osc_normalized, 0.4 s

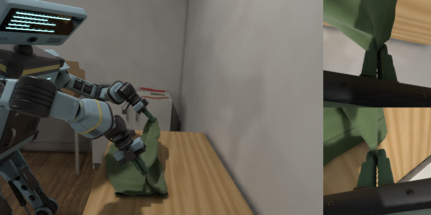R 633 -124 889, 57 5 -82, 81 11 57, 5. L 600 301 962, 71 8 -70, -11 99 0, 4. Base. Camera 758 -954 1370, -9 96 -26, 99 11 6

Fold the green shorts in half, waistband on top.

[-0.092, -0.010, -0.063, 0.002, -0.067, 0.000, 1.00, -0.157, -0.017, -0.106, 0.011, -0.073, -0.004, 1.00, 0.000, 0.000, 0.000]
